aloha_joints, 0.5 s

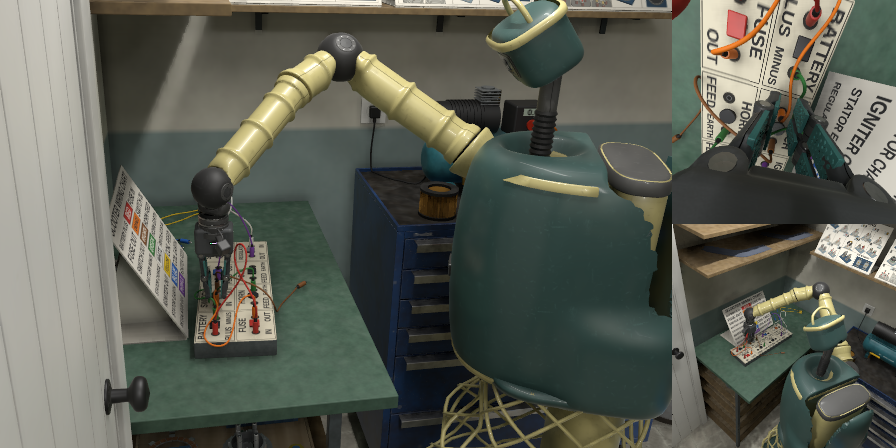R joints 123 10 53 98 -57 -60 -41, 703 96 93, 0 0 -100, 95 32 0, 20. Torso joints 594. Base. Camera 211 1372 813, 16 -91 -38, -98 -19 4
[2.153, 0.182, 0.920, 1.718, -0.987, -1.043, -0.717, 0.18, 0.594, 0.000, 0.000, 0.000]

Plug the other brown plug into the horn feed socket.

[2.258, 0.251, 0.926, 1.794, -0.931, -1.085, -0.654, 0.23, 0.595, 0.000, 0.000, 0.000]
